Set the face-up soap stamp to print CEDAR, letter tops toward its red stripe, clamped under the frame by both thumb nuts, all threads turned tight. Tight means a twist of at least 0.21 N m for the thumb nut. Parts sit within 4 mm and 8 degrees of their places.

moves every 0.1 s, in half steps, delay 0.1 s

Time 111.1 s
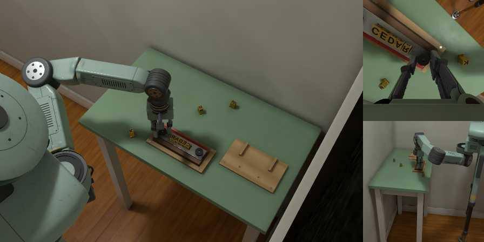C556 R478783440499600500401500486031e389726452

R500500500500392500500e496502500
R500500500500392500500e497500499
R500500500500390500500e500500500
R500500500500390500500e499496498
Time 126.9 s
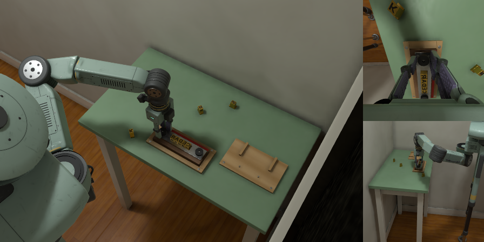C556 R478783439500600500558500582031e388722451

hold
hold
hold
R501500502500500500493
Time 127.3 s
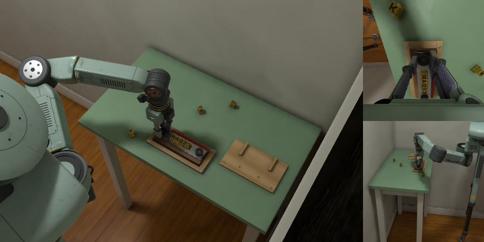C556 R478783439500600500557500582026e388722451

R501500502500508500504
R500500500500546500500e502528511
R501500502500588500500
R501500502500606500500
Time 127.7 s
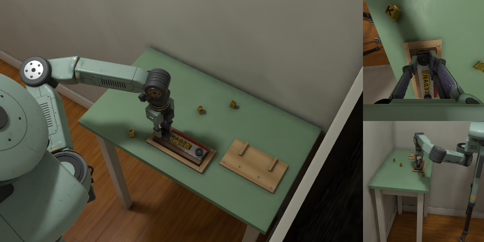C556 R478783439500600500569500572026e388725452

R501500502500608500500
R500500500500610500500
R500500500500610500500
R500500500500608500500e500512504
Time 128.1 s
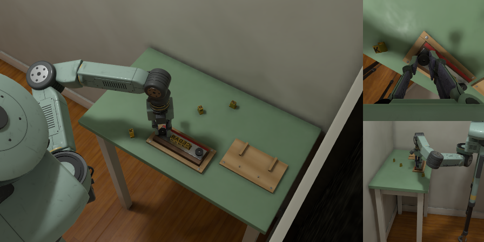C556 R478783439500600500599500488025e390736456

R500500500500610500500
R500500500500612500500e499496498
R500500500500610500500e499496498
R500500500498610501500e500498500
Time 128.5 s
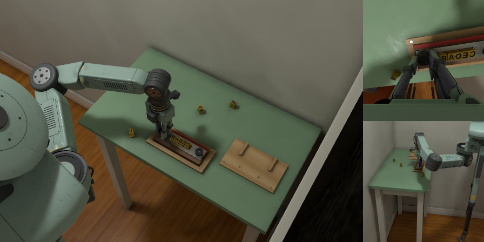C556 R478783439500600500558500418025e390736456

R500500500498612501500e498500501
R498500501500610500500e501508502
R498500501500610500500e497500499
R498500501500608500500
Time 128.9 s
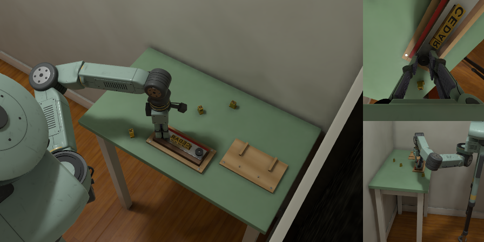C556 R478783439500600500488500401025e390737456

R498500501500610500500e499494498
R498500501500610500500e499494498
R498500501501610502500e497496499
R498500501501612502500e500498500
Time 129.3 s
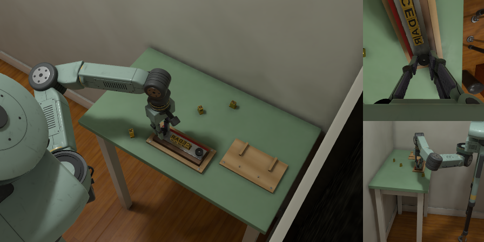C556 R478783439500600500413500452025e390736456

R498500501500608500500e498504501
R498500501500610500500e497498499
R498500501502610499500
R498500501502610499500e496496498
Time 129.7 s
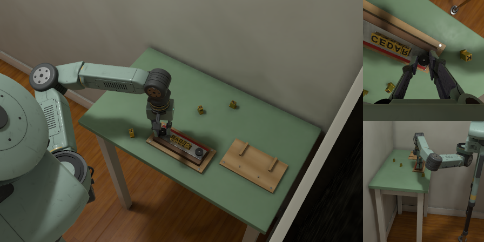C556 R478783439500600500403500522025e390736456

R498500501500610500500e499496498
R497500502501608502500
R498500504501602502510
R499500503500562500506
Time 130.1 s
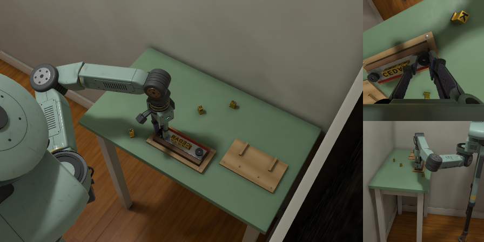C556 R478783439500600500461500592025e391741457

hold
hold
R500500500501492502500
R500500500501454502500
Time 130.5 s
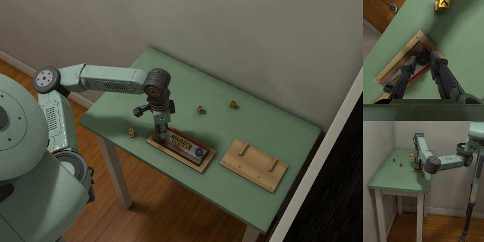C556 R478783440500600500477500597032e391741457

R500500500500412500500
R499500498500394500500
R500500500500392500500e487456487
R500500500500388500500
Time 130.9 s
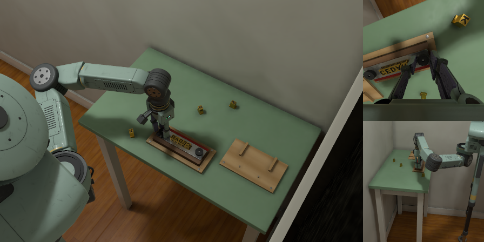C556 R478783439500600500430500572031e390736456

R500500500502390499500
R500500500502392499500
R500498500499392498500
R500500500499390498500e497488495
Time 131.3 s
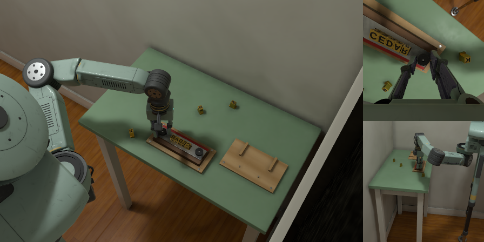C556 R478783439500600501401500485031e388724451

R500500500500390500500e500500500
R500500500500390500500e501504502
R500500500500392500500e499496498
R500500500500390500500e498502501
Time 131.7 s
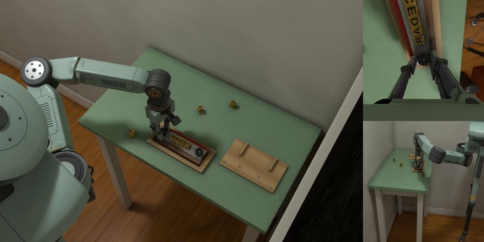C556 R478783439500600500446500416031e388724451

R500500500500392500500e500500500
R500500500500390500500e498502501
R500500500500392500500e498510504
R500500500500390500500e498504501
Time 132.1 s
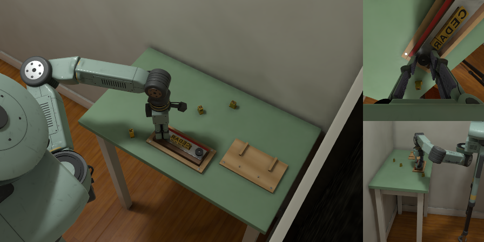C556 R478783439500600500515500401031e388724452

R500500500500392500500e500502500
R500500500500390500500e500498500
R500500500500390500500e498502501
R500500500500390500500e499498498
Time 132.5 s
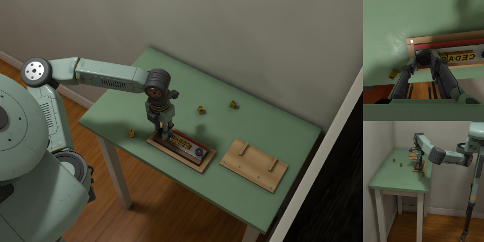C556 R478783439500600500589500455031e388725452

R500500500500392500500e500502500
R500500500500392500500e500498500
R500500500500390500500e500500500
R500500500500390500500e497498499
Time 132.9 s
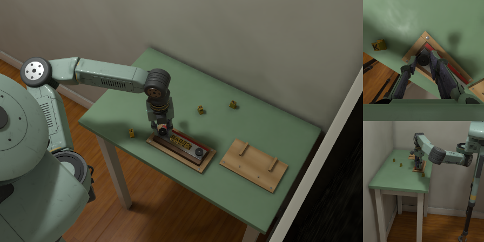C556 R478783439500600500594500535031e388724452

R500500500500396500500
R500500500500434500500
hold
R500500500
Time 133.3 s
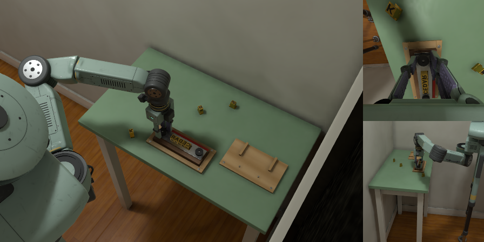C556 R478783439500600500558500582031e388721450

hold
R500500500500500500483
hold
hold
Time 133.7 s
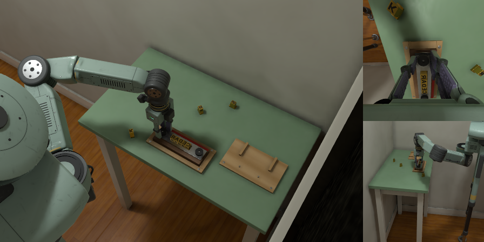C556 R478783439500600500558500582028e388721450

hold
hold
hold
R501500502500508500500
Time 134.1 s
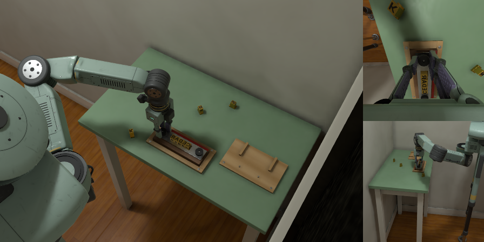C556 R478783439500600500558500582025e388721450

R501500502500546500500
R501500502500586500500e505544518
R501500502500604500500
R500500500500606500500
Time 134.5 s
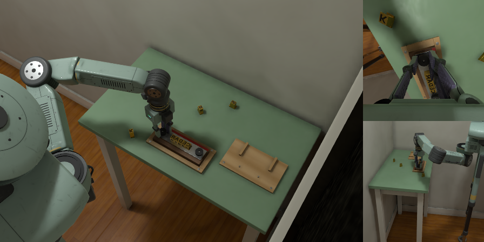C556 R478783439500600500587500549025e388728453

R500500500500608500500
R500500500500608500500
R500500500500608500500
R500500500500606500500e502512503
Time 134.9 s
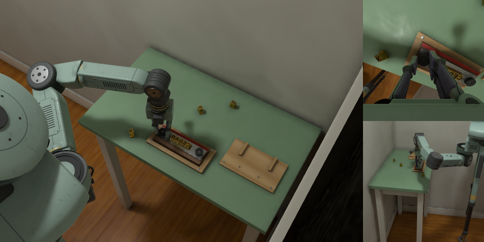C556 R478783440500600500598500479025e390735455

R499500498500608500500
R499500498500608500500e501492497
R500500500500608500500
R498500501500606500500e499496498
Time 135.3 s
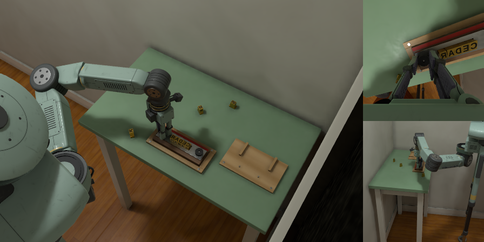C556 R478783439500600500543500410025e390737456

R498500501500608500500e501492497
R498500501500606500500e503504501
R498500501501608502500e500496500
R498500501501608502500
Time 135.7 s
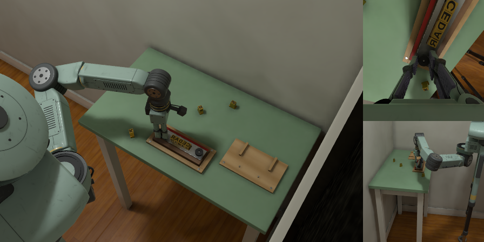C556 R478783439500600500473500404025e390737456

R497500502500608500500e498492497
R497500502500604500500
R498500504501590502500e502510503
R498500504501576502500e498486497
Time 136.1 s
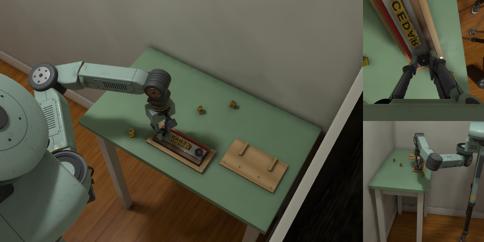C556 R478783439500600500408500462025e390738456

R498500504502570499500e497486495
R498500504502562499500
R498500504501540502500
hold
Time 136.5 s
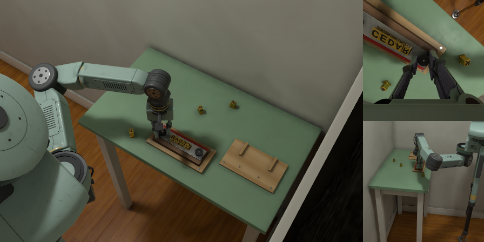C556 R478783439500600500401500510025e390737456

hold
hold
R498500504502522499500
R498500504502546499500e498494497
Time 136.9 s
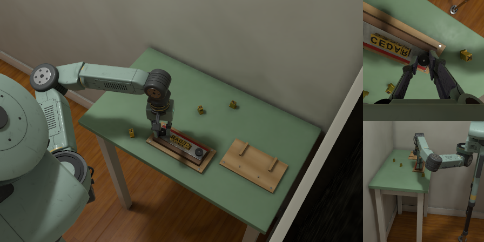C556 R478783439500600500401500515025e390738456

R498500504501554502500e497480495
R498500504501550502500
R498500504500532500500
hold
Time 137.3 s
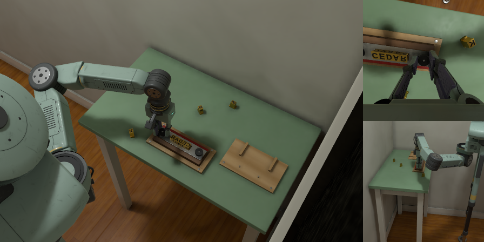C556 R478783439500600500413500550025e390737456

hold
R500500504503512501500
R500500504503526501500
R498500504502530499500
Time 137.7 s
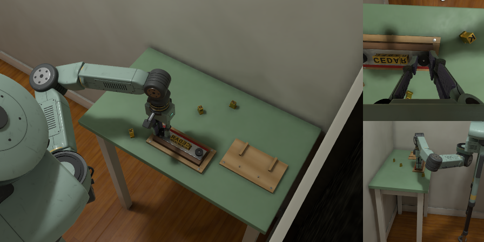C556 R478783439500600500416500555025e390738456

R499500503502528499500
R500500504500518500500
hold
hold
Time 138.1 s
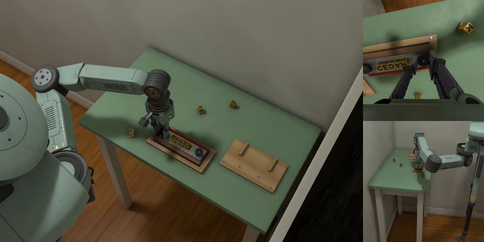C556 R478783439500600499428501569025e391740457

R500500500500500500500
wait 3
R500500500500500500510
R500500500500500500507
hold
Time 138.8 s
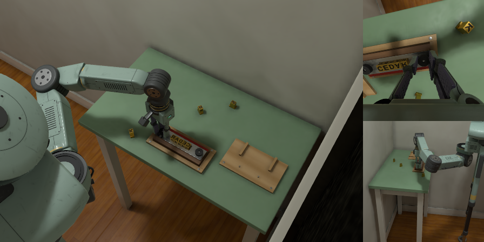C556 R478783439500600499428500569026e391740457

hold
R500498500500500500540
R501480502502500499540e495466492
R499454503503500498540e494438483
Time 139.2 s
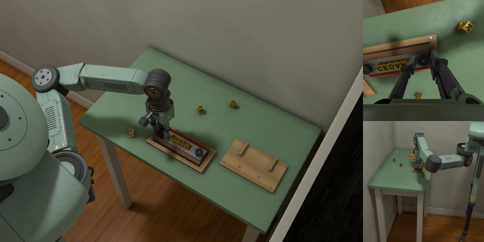C556 R478783439500600499428500570032e391740457

R497426499516500488540e473440477
R496410498533500470540
R493408493536500468537
R490418488529500475500
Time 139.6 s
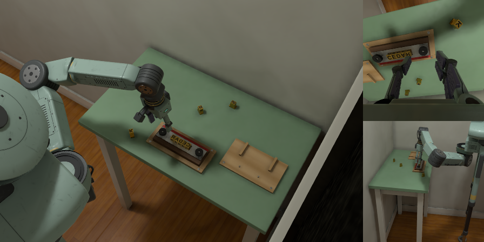C556 R477766439515598517428499569066e382726450

R491438489518500484500
R490458492
R494478494
hold
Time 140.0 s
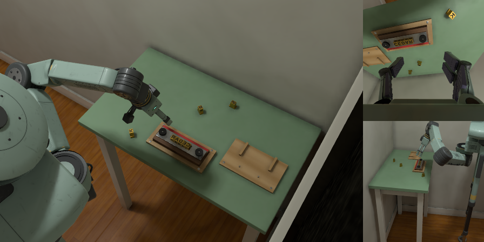C556 R475754437524593528428498569090e378723447

hold
hold
hold
hold
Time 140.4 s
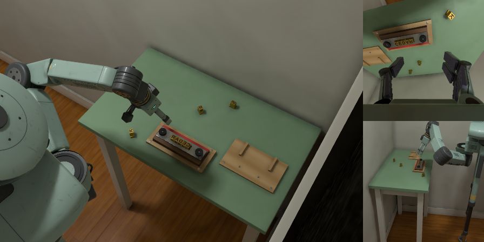C556 R475753436524593527428498569090e378723447

hold
hold
hold
hold
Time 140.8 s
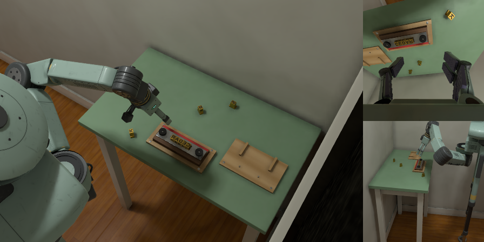C556 R475753436524593527428498569090e378723447

hold
hold
hold
hold
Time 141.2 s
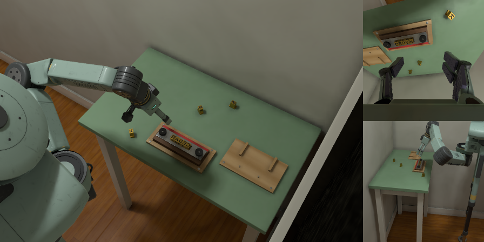C556 R475753436524593527428498569090e378723447

done
